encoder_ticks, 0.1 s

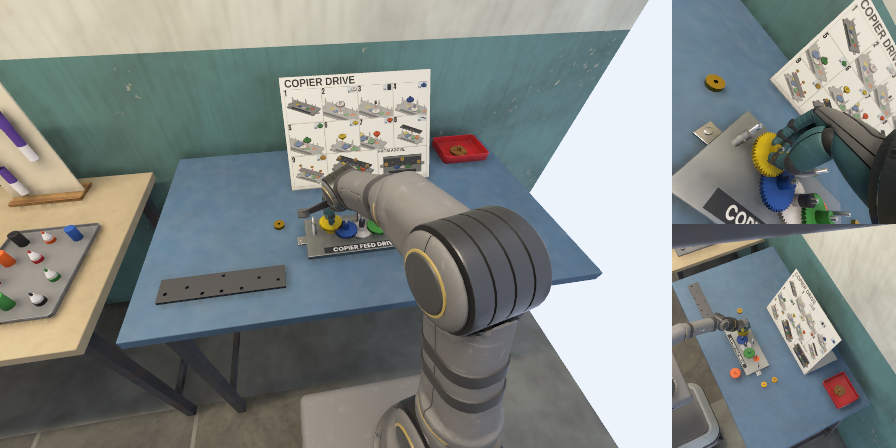R joints -11 11 0 111 -20 22 27, 528 77 52, 2 -2 -100, 100 0 2, 7, tips 13 27 104, 20 47 105, 5 47 105. Torso joints 441. Base. Head -9 47. Camera 18 146 573, 68 -11 -73, -16 -99 0
1928,2171,2047,3310,1823,2299,2350,7,13,27,104,20,47,105,5,47,105,441,0,0,2048,1943,2579

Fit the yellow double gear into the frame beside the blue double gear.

1946,2171,2061,3310,1850,2293,2305,0,13,29,104,20,46,105,5,46,105,441,0,0,2048,1943,2579
